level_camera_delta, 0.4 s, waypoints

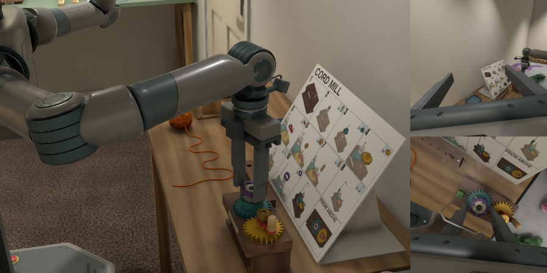R 73 584 909, 1 100 1, 54 1 -84, 56. L -143 257 1592, 81 7 -58, -57 -12 -81, 128. Base. Camera 727, -1 46 89, 100 2 0

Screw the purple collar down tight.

R507500496500387499505 L500500500 B500500500
